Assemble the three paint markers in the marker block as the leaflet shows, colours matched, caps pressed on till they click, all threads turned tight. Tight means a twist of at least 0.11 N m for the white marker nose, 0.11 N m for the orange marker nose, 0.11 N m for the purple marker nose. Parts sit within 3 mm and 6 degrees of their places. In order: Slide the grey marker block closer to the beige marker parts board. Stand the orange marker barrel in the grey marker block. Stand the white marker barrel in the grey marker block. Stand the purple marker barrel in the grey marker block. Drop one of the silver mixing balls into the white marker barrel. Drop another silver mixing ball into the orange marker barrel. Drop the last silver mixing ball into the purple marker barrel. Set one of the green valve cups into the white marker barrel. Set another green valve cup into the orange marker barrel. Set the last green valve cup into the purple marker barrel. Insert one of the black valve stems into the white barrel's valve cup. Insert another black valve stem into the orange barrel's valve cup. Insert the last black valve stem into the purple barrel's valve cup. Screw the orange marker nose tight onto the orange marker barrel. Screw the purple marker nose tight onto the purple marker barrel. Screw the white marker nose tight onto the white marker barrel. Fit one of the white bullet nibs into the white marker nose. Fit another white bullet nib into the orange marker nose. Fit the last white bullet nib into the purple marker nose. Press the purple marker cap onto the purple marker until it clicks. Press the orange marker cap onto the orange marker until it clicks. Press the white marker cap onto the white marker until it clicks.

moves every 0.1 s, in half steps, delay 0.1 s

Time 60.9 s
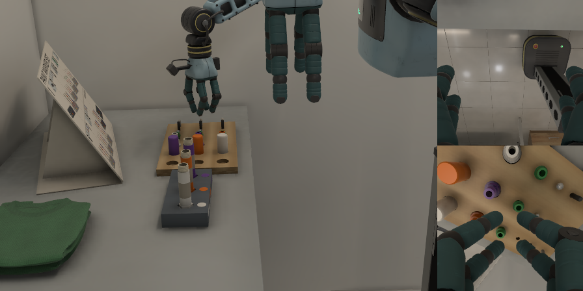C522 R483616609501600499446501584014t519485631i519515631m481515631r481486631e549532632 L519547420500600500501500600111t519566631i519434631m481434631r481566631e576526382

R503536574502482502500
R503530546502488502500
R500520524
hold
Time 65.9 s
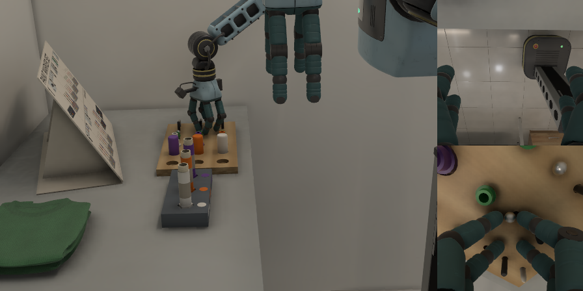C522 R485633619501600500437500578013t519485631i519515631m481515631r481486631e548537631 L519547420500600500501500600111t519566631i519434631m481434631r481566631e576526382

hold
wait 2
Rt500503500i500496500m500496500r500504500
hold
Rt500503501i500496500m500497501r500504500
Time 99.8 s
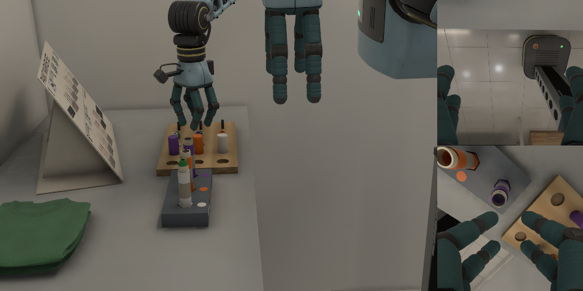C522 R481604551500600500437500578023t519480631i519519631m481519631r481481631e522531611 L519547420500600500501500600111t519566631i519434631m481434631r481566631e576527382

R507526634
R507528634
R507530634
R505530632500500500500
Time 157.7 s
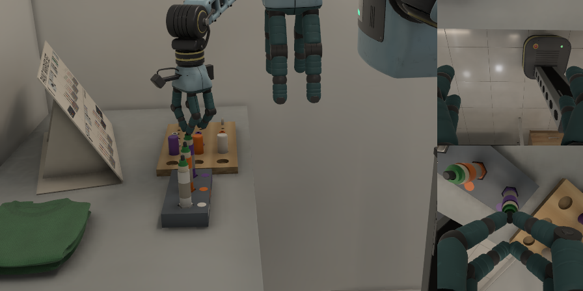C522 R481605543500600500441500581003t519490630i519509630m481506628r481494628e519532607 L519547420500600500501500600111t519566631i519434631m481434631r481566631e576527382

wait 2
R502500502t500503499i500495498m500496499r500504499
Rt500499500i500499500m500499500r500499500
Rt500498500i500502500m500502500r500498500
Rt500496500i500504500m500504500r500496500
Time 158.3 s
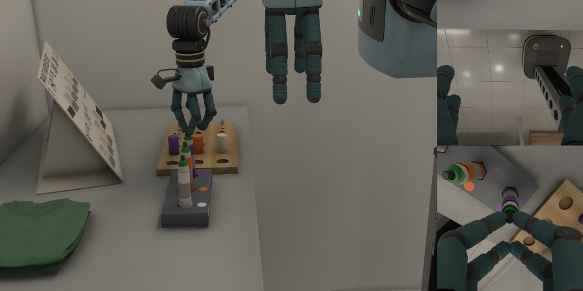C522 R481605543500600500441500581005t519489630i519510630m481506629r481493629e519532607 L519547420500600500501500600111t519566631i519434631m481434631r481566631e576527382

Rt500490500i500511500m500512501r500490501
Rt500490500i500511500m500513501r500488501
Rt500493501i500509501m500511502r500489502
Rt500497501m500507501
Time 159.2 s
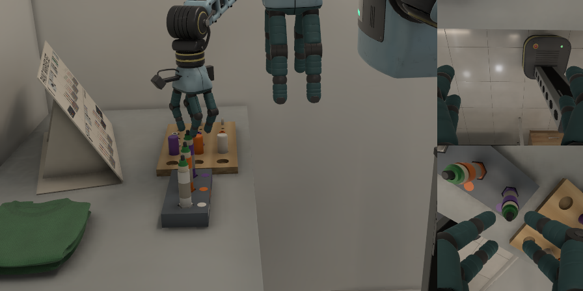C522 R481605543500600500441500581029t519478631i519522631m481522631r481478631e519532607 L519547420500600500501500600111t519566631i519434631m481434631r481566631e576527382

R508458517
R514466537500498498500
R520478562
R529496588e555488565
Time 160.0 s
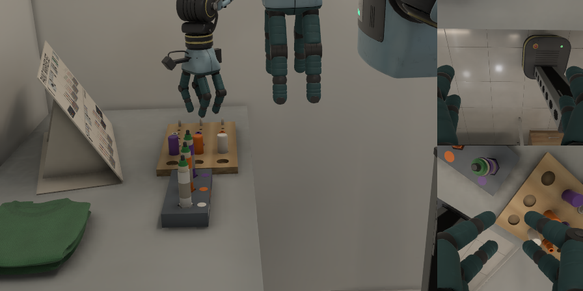C522 R486600560500600500440500580029t519478631i519523631m481522631r481478631e531528621 L519547420500600500501500600111t519566631i519434631m481434631r481566631e576527382

R540544625502496500500
R540548623502496500500
R540556619
R537558609500496500500
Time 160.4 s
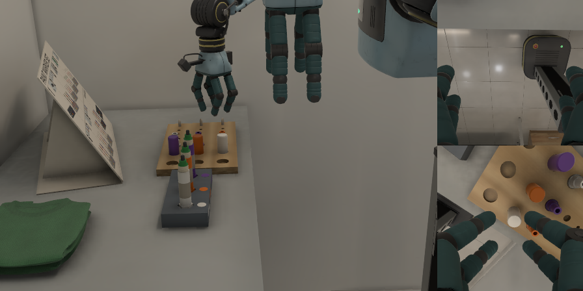C522 R492607580500600500438500579029t519478631i519523631m481522631r481478631e546530631 L519547420500600500501500600111t519566631i519434631m481434631r481566631e576526382

R534560595
R525554574
R517546549
R511532527
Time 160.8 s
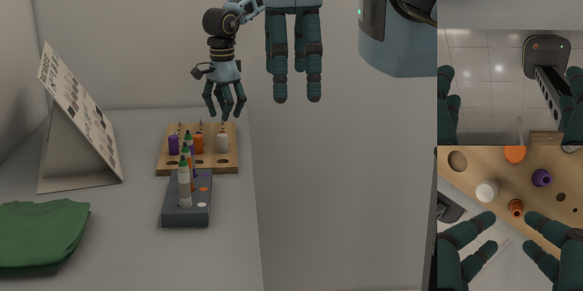C522 R497616596500600499437501578029t519478631i519523631m481522631r481478631e556531635 L519547420500600500501500600111t519566631i519434631m481434631r481566631e576526382

R505518512
hold
hold
R502500500
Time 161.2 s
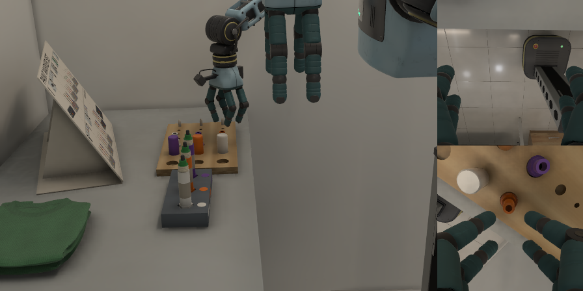C522 R498620599500600500437501578029t519478631i519523631m481522631r481478631e558532635 L519547420500600500501500600111t519566631i519434631m481434631r481566631e575526382

hold
R502500500
hold
hold
R502500498
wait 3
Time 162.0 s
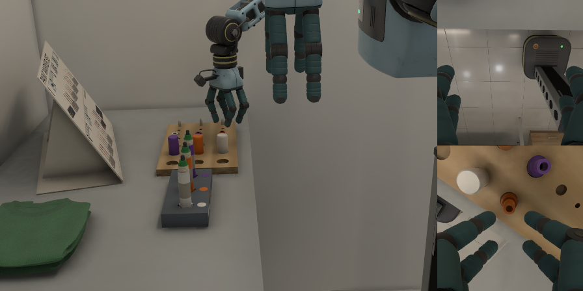C522 R498621599500600500437500578029t519478631i519523631m481522631r481478631e557532635 L519547420500600500501500600111t519566631i519434631m481434631r481566631e576526382

hold
R502518500
R502540498
R502556498
R502560500e471512489
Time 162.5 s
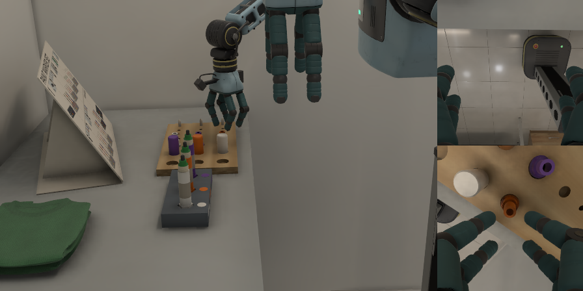C522 R498624599500600500437500578029t519478631i519523631m481522631r481478631e556533635 L519547420500600500501500600111t519566631i519434631m481434631r481566631e576526382

R502548500
R502532500
R502516500
hold
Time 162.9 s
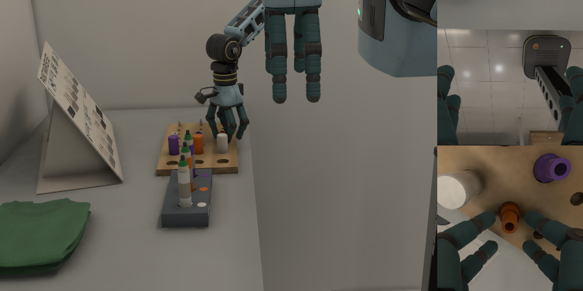C522 R498632599500600500437501578029t519478631i519523631m481522631r481478631e553534633 L519547420500600500501500600111t519566631i519434631m481434631r481566631e576526382

hold
hold
Rt500506500i500495500m500496500r500505500
R502500502
Rt500506500i500495500m500496500r500505500
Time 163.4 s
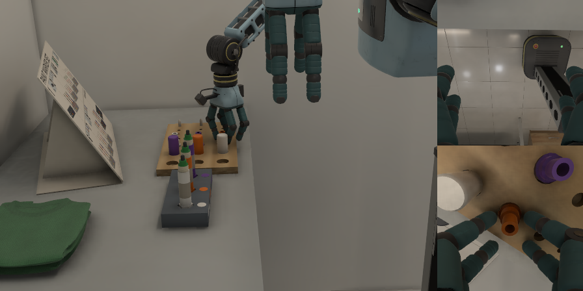C522 R498632599500600500437500578024t519481631i519521631m481521631r481480631e552535633 L519547420500600500501500600111t519566631i519434631m481434631r481566631e576526382

Rt500506500i500495500m500496500r500505500
R502500500t500501500i500495500m500496500r500505500
Ri500500499m500496500r500505500
Ri500500499m500496500r500505500
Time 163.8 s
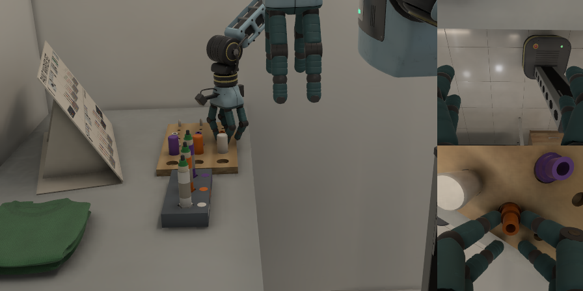C522 R498632599500600500437500578018t519484632i519517632m481516631r481486631e552535633 L519547420500600500501500600111t519566631i519434631m481434631r481566631e576526382

Rm500496500r500505500
Rm500496500r500503500
Rt500502499m500500501r500501500
Rt500505498i500494498m500496498r500505498
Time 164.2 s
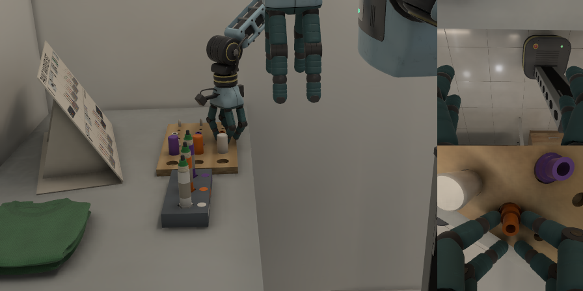C522 R498632599500600500437500578019t519484632i519518631m481512631r481490631e552535633 L519547420500600500501500600111t519566631i519434631m481434631r481566631e576526382

Rt500508497i500489496m500492496r500509495
R502496502t500509497i500486495m500489495r500511495
R502482502
R502464500500498500500
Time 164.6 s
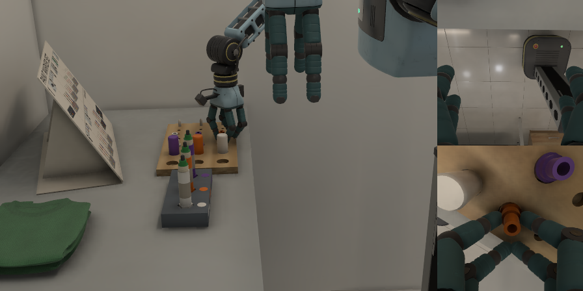C522 R498632599500600500437500578015t519486631i519517631m481508629r481495629e552535633 L519547420500600500501500600111t519566631i519434631m481434631r481566631e576526382

R499440492500494500500
R494424482500486500500
R486412459500476500500
R480408436500464500500
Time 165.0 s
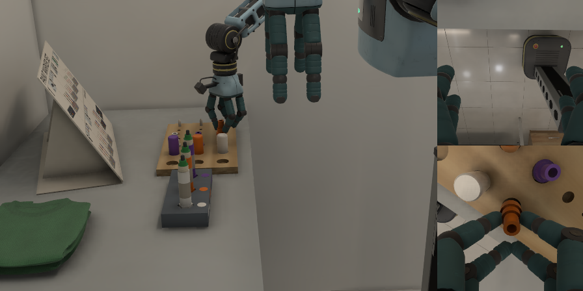C522 R498623598500600500434500575015t519486631i519517631m481507629r481495629e555533634 L519547420500600500501500600111t519566631i519434631m481434631r481566631e576526382

R471412412502452500500
R466418397500444500500
R462428385500438500500e414484460
R460434379500432498500e405480451
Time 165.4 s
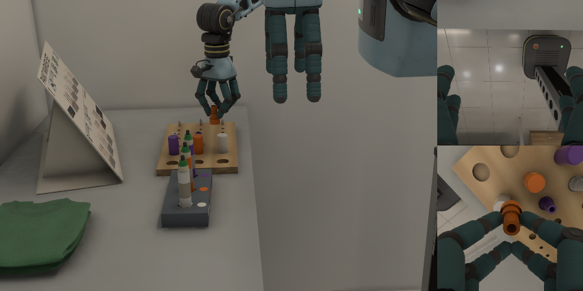C522 R493609584500600500417500556015t519486631i519517631m481507629r481495629e550531632 L519547420500600500501500600111t519566631i519434631m481434631r481566631e576526382

R460442375500430500500
R457446374500428500500
R457452370498430500500
R457458368498432500500
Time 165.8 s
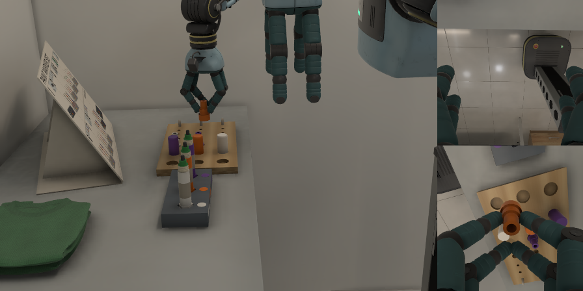C522 R486600565500600501402500521015t519486631i519517631m481507629r481495629e535528624 L519547420500600500501500600111t519566631i519434631m481434631r481566631e576526382

R458464363498436500500
R460472363498440500500
R463482373498450500500
R469494389498460500500e442500403
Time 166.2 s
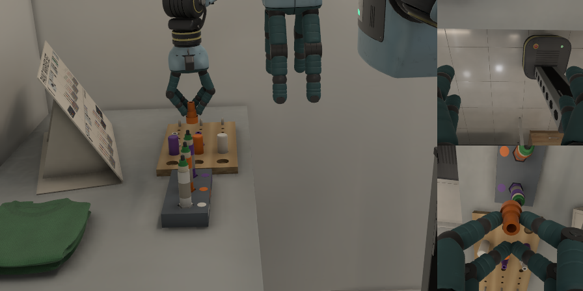C522 R479595543501600500401501486015t519486631i519517631m481507629r481495629e520527609 L519547420500600500501500600111t519566631i519434631m481434631r481566631e576526382

R478506418498472502500e460502426
R487514445498482502500
R493514475
hold
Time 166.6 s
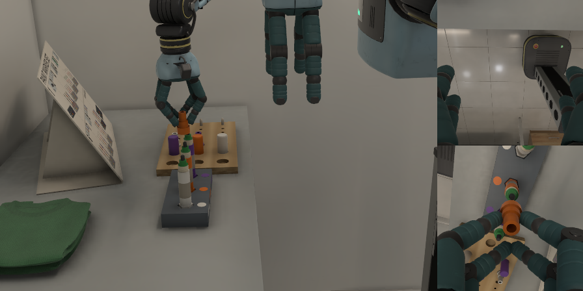C522 R475596530501600500404501470015t519486631i519517631m481507629r481495629e513527596 L519547420500600500501500600111t519566631i519434631m481434631r481566631e576527382

R500504500
hold
hold
hold
hold
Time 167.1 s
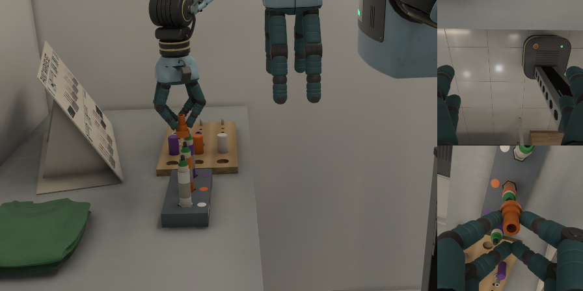C522 R475597529500600500405500470015t519486631i519517631m481507629r481495629e512527594 L519547420500600500501500600111t519566631i519434631m481434631r481566631e576527382

hold
R502498504
hold
R502498504
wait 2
R506510497
R510522495498498502500
R511534493
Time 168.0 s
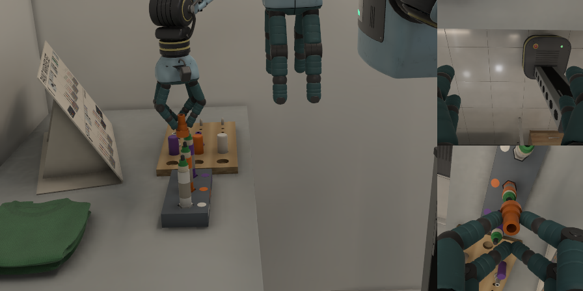C522 R475597529500600500405500470015t519486631i519517631m481507629r481495629e512528595 L519547420500600500501500600111t519566631i519434631m481434631r481566631e576527382

R510538495
R506534499
R504526502
R502520502
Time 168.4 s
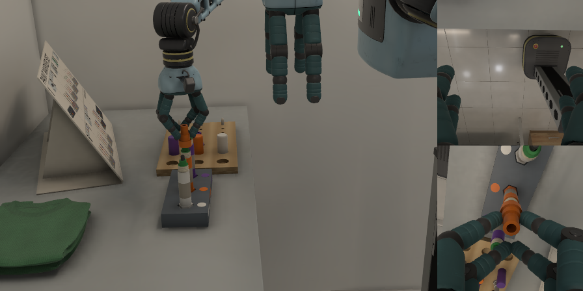C522 R476602528500600499405500469015t519486631i519517631m481507629r481495629e512530594 L519547420500600500501500600111t519566631i519434631m481434631r481566631e576527382

R502514502
hold
hold
hold
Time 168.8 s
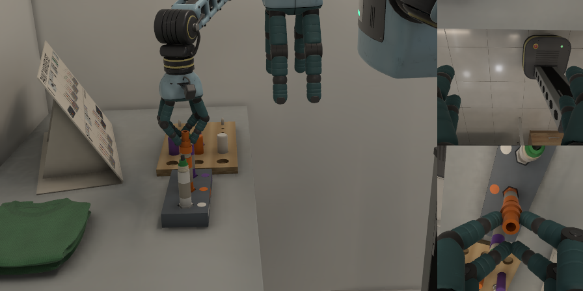C522 R476605528500600499405499469015t519486631i519517630m481507629r481495629e512531594 L519547420500600500501500600111t519566631i519434631m481434631r481566631e576527382

hold
hold
hold
R506500503500528500500
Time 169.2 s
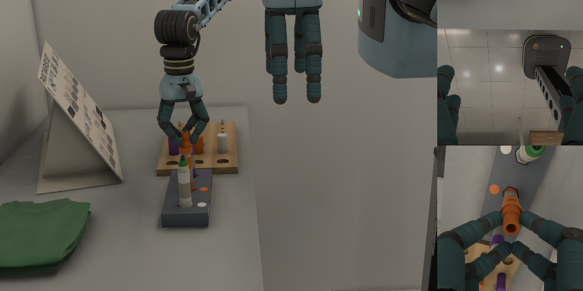C522 R476605528500600499405499469015t519486631i519517630m481507629r481495629e512531594 L519547420500600500501500600111t519566631i519434631m481434631r481566631e576527382

R513500505500560500500
R519500504500598500500
R524500502502626500500
R526500497502642500500
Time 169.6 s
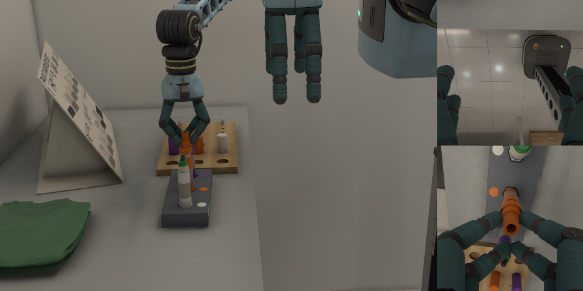C522 R477605528499600499400499493015t519486631i519517630m481507629r481495629e512532594 L519547420500600500501500600111t519566631i519434631m481434631r481566631e576527382

R525500491500650500500
R523500486500652500500e497502492
R520500482500654500500
R514500479500654500500
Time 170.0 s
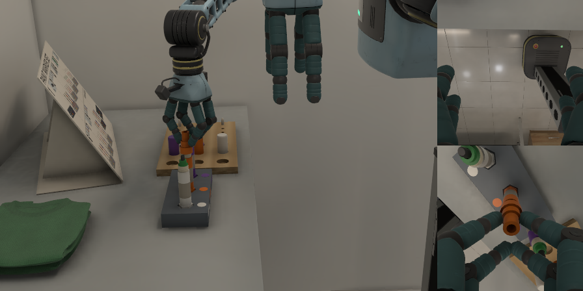C522 R481605527499600500425499566015t519486631i519517630m481507629r481495629e512533595 L519547420500600500501500600111t519566631i519434631m481434631r481566631e576527382

R510500477500654500500
R504500476500654500500
R500500476500654500500
R494500479500654500500
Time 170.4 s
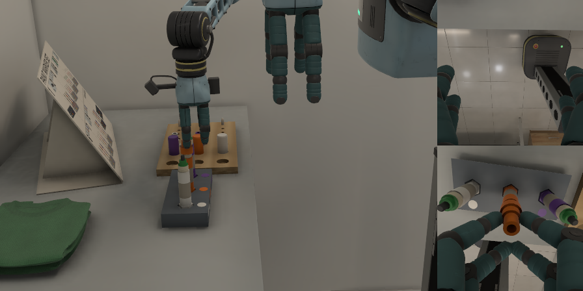C522 R482605523500600501499499600015t519486631i519517630m481507629r481495629e511533592 L519547420500600500501500600111t519566631i519434631m481434631r481566631e576526382

R488502481500654500500
R484502483500652500500
R481500486500654500500
R479500492500654500500e494504479
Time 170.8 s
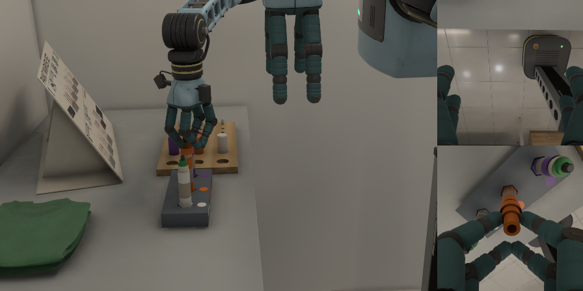C522 R480605520501600501574499568015t519486631i519517630m481507629r481495629e510536588 L519547420500600500501500600111t519566631i519434631m481434631r481566631e576526382

R478500496500654500500
R476500504500654500500
R477500508500652500500
R479500514500652500500
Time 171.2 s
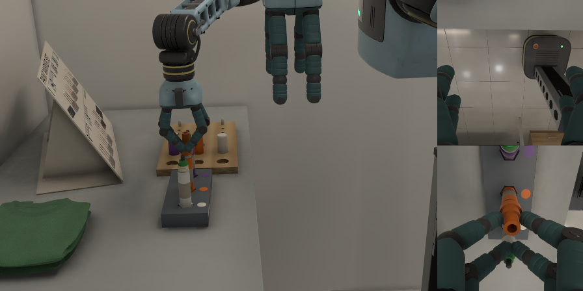C522 R477605518501600500600499490015t519486631i519517630m481507629r481495629e510536586 L519547420500600500501500600111t519566631i519434631m481434631r481566631e576527382

R482500518500650500500
R488500519500636500500
R494500519500612500500
R497500514500574500500
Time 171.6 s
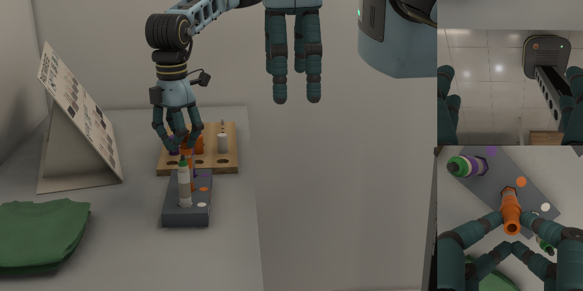C522 R473606520501600499562499421015t519486631i519517630m481507629r481495629e510538587 L519547420500600500501500600111t519566631i519434631m481434631r481566631e576527382

R501500508500540500500
Rt500507498i500486495
hold
hold
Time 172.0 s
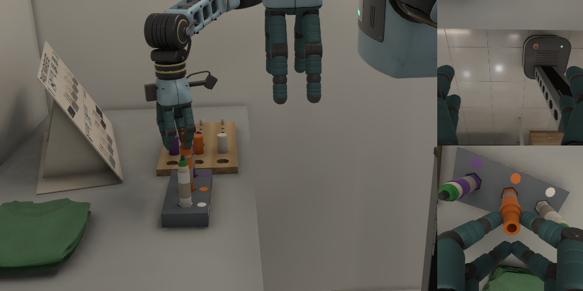C522 R473606522501600499533499406015t519486631i519517630m481507629r481495629e511538588 L519547420500600500501500600111t519566631i519434631m481434631r481566631e576527382

hold
Rt500504499i500493498m500497499r500503499
Rt500501500i500501500m500501500r500501500
Rt500498500i500502500m500502500r500498500
Rt500496500i500504500m500504500r500496500
Rt500490500i500510500m500512501r500485501
Rt500491499m500513501r500484501
Rt500495499i500504500m500511501r500486501
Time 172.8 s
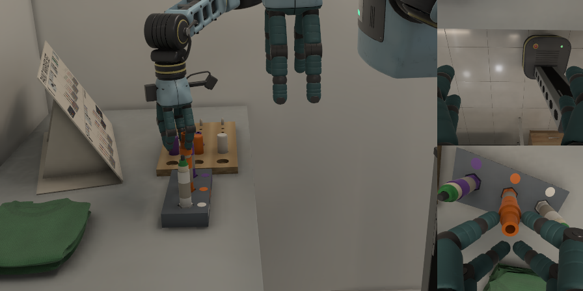C522 R473606522501600499533499406025t519480631i519521631m481513629r481490629e511538588 L519547420500600500501500600111t519566631i519434631m481434631r481566631e576527382

Rt500499500i500499500m500506501r500492501
R502498500500484500500i500498500m500503501
R506494495500458502500m500502501
R509492491500420502500
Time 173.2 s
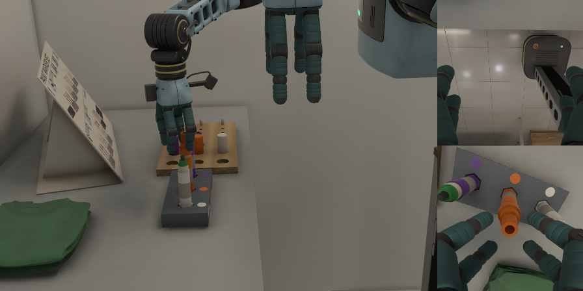C522 R473606522501600499534499406034t519475631i519525631m481523631r481477631e511538588 L519547420500600500501500600111t519566631i519434631m481434631r481566631e576527382

R515490488498386502500m500501500r500499500
R519492488498362500500
R523496490498350500500
R525498493500344502500
